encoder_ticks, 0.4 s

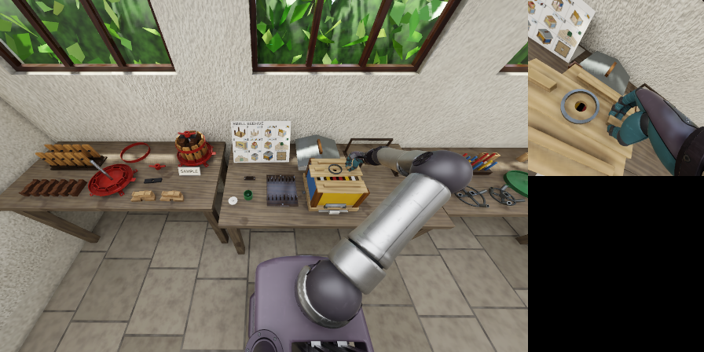R joints 49 63 24 70 11 23 -51, 640 -311 1036, 0 5 -100, 100 0 0, 12, tips 15 32 124, 24 60 125, 6 59 125, -10 42 56, -22 41 51. Torso joints 881. Base. Head 0 52. Camera 18 151 1760, 61 0 -79, 0 -100 0
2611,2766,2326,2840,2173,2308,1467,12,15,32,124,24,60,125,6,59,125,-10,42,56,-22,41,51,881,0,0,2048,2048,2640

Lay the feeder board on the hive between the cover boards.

2606,2819,2311,2715,2182,2385,1450,0,18,59,112,21,45,120,5,47,119,-11,42,56,-21,41,52,880,0,0,2048,2048,2640
